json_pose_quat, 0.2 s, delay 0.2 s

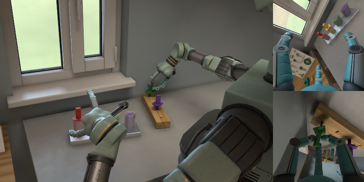R 650 -419 110, 37 46 -81, -78 63 0, 18, tips 0 -18 147, 14 8 147, -14 9 147. L 495 158 257, 77 -52 -37, -64 -64 -43, 142, tips 0 82 147, 71 -41 147, -71 -41 147. Base. Camera -60 692 759, 52 -72 -46, -79 -61 6
{"right": {"position": [0.650, -0.419, 0.110], "rotation": [0.280, -0.410, 0.857, 0.134], "gripper": 0.018, "thumb": [0.000, -0.018, 0.147], "index": [0.014, 0.008, 0.147], "middle": [-0.014, 0.009, 0.147]}, "left": {"position": [0.495, 0.158, 0.257], "rotation": [0.031, 0.711, -0.426, 0.558], "gripper": 0.142, "thumb": [0.000, 0.082, 0.147], "index": [0.071, -0.041, 0.147], "middle": [-0.071, -0.041, 0.147]}, "base": [0.000, 0.000, 0.000]}

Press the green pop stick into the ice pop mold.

{"right": {"position": [0.649, -0.419, 0.130], "rotation": [0.281, -0.409, 0.858, 0.135], "gripper": 0.006, "thumb": [0.000, -0.010, 0.142], "index": [0.002, 0.002, 0.140], "middle": [-0.005, 0.003, 0.140]}, "left": {"position": [0.495, 0.157, 0.257]}}
